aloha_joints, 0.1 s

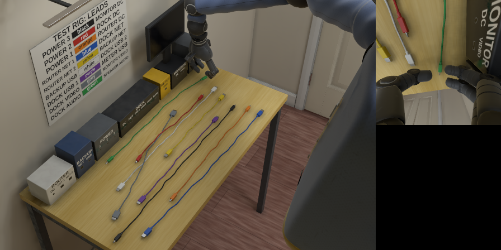R joints 71 44 -97 50 -68 -9 112, 854 -656 46, -2 -21 -98, 97 -25 3, 26, tips 0 -24 158, 15 22 160, -15 27 160. Torso joints 922. Base. Camera -13 810 1370, 39 -61 -69, -84 -55 0
[1.231, 0.769, -1.698, 0.870, -1.180, -0.165, 1.956, 0.17, 0.000, -0.024, 0.158, 0.015, 0.022, 0.160, -0.015, 0.027, 0.160, 0.922, 0.000, 0.000, 0.000]

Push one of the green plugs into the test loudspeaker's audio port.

[1.204, 0.699, -1.707, 0.728, -1.173, -0.116, 1.888, 0.19, 0.000, -0.024, 0.158, 0.015, 0.022, 0.160, -0.015, 0.033, 0.161, 0.922, 0.000, 0.000, -0.001]
